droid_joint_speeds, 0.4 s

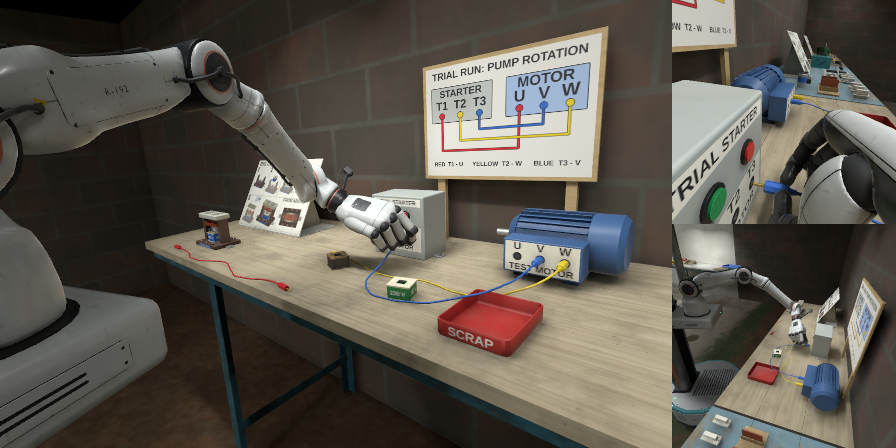R joints 0 68 60 138 -78 2, 821 -213 827, 42 -36 -83, -42 -89 18, 0, tips 24 52 154, 26 81 157, 9 64 89, -14 61 80, -31 59 72. Torso joints 547. Base. Camera -79 -462 1111, 88 42 -22, 42 -90 -8

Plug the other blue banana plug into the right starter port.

[0.01, 0.04, -0.09, 0.02, -0.02, -0.04, 1.00, 0.000, 0.000, 0.000, 0.000, 0.000, 0.000, 0.000, 0.000, 0.000, 0.000, 0.000, 0.000, 0.000, 0.000, 0.000, 0.000, 0.000, 0.000, 0.000]
